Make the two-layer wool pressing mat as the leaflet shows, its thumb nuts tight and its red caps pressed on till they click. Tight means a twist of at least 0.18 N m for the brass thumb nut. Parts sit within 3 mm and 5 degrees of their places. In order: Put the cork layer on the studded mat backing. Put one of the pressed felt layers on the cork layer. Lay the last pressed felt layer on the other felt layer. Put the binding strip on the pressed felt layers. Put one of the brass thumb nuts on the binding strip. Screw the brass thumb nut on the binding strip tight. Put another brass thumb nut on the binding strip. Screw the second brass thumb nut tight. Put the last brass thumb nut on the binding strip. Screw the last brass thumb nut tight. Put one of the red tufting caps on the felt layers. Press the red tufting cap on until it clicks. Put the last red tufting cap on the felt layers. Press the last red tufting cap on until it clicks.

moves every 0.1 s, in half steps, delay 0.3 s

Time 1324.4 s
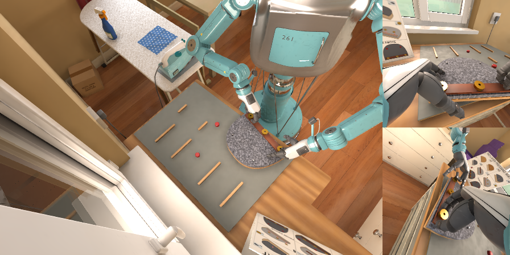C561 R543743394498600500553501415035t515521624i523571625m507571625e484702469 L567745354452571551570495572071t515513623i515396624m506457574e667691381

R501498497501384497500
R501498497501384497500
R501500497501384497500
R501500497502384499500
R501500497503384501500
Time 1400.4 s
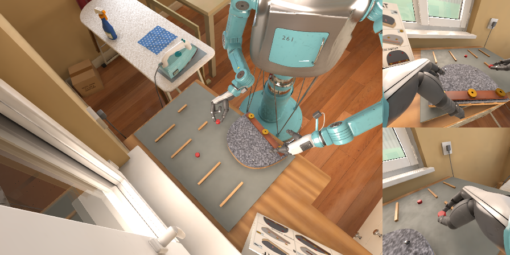C561 R506743391488562422401500515005t515533624i515562625m507545563e528722496 L567734355453570553570493571071t515513623i515396624m506457574e671686378

R541502451500466500500e470498472
R536512458501470502500
R527518468501478502500
R516518482500486500500
R507516492
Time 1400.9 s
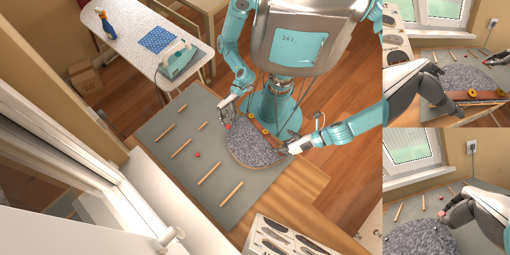C561 R516736379510562422401501488005t515533624i515562625m507545563e521723489 L567734355453570553570493571071t515513623i515396624m506457574e671686378

hold
R500504500
hold
hold
hold
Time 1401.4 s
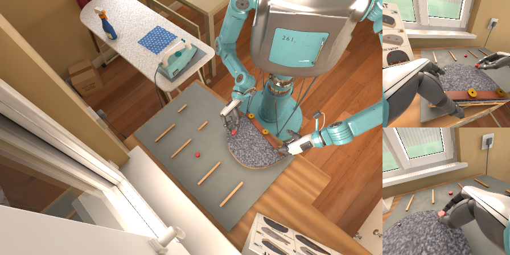C561 R521740374519562424403500477005t515533624i515562625m507545563e519722487 L567734355453570553570493571071t515513623i515396624m506457574e671686378

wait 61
R500504500
R499508503
R499510503
R499512503
R500510500
R500506500
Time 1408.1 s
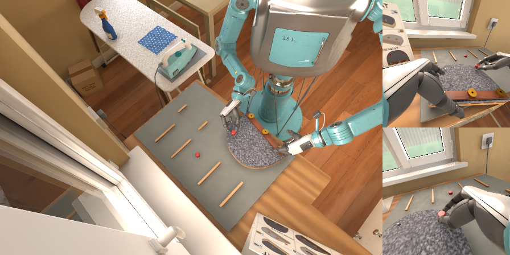C561 R521741375519562424403500477005t515533624i515562625m507545563e519722487 L567734355453570553570493571071t515513623i515396624m506457574e671686378

R500504500
R500506500
Rt502529487
R503504501
R501504502
